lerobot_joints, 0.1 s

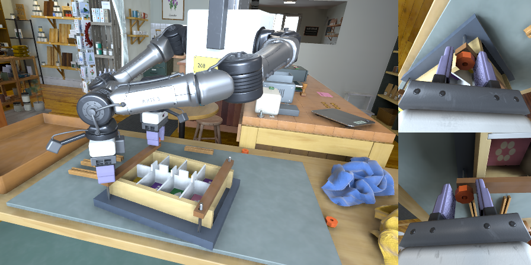R joints 55 24 -73 117 -119 104 155, 394 -44 120, 0 0 -100, 95 33 0, 36. L joints 81 5 -98 58 87 -78 -166, 623 -3 120, 0 0 -100, -64 -77 0, 36. Torso joints 546. Base. Camera 935 442 454, -79 -47 -39, -53 85 6
{"right_j1.pos": 54.8, "right_j2.pos": 23.9, "right_j3.pos": -73.1, "right_j4.pos": 116.6, "right_j5.pos": -118.6, "right_j6.pos": 104.3, "right_j7.pos": 155.1, "right_grip.pos": 39, "left_j1.pos": 81.4, "left_j2.pos": 4.9, "left_j3.pos": -98.3, "left_j4.pos": 58.0, "left_j5.pos": 87.4, "left_j6.pos": -77.9, "left_j7.pos": -165.6, "left_grip.pos": 39, "t1.pos": 545.7, "forward.pos": 0.0, "left.pos": 0.0, "turn_left.pos": 0.0}

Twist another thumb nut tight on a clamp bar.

{"right_j1.pos": 56.9, "right_j2.pos": 24.5, "right_j3.pos": -75.6, "right_j4.pos": 116.5, "right_j5.pos": -117.3, "right_j6.pos": 102.1, "right_j7.pos": 145.2, "right_grip.pos": 44, "left_j1.pos": 81.3, "left_j2.pos": 4.9, "left_j3.pos": -98.1, "left_j4.pos": 57.8, "left_j5.pos": 87.2, "left_j6.pos": -77.9, "left_j7.pos": -154.7, "left_grip.pos": 39, "t1.pos": 546.8, "forward.pos": -0.1, "left.pos": 0.0, "turn_left.pos": 0.0}
